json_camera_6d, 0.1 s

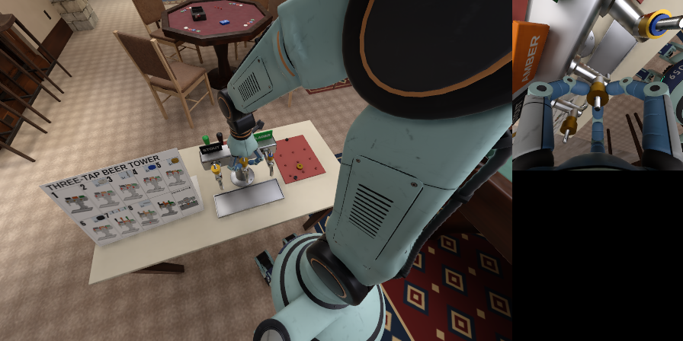R -43 -27 609, 0 53 85, 37 79 -49, 28, tips 0 -21 133, 19 11 133, -19 11 133. Base. Camera 741, 0 -53 -85
{"arm": {"position": [-0.043, -0.027, 0.609], "rotation": [0.929, -0.312, 0.198, 0.369, 0.791, -0.488], "gripper": 0.028, "thumb": [0.000, -0.021, 0.133], "index": [0.019, 0.011, 0.133], "middle": [-0.019, 0.011, 0.133]}, "base": [0.000, 0.000, 0.000]}

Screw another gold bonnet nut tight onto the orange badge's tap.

{"arm": {"position": [-0.043, -0.027, 0.609], "rotation": [0.914, -0.344, 0.217, 0.406, 0.777, -0.480], "gripper": 0.013, "thumb": [0.000, -0.021, 0.131], "index": [0.015, 0.009, 0.130], "middle": [-0.016, 0.010, 0.130]}, "base": [0.000, 0.000, 0.000]}
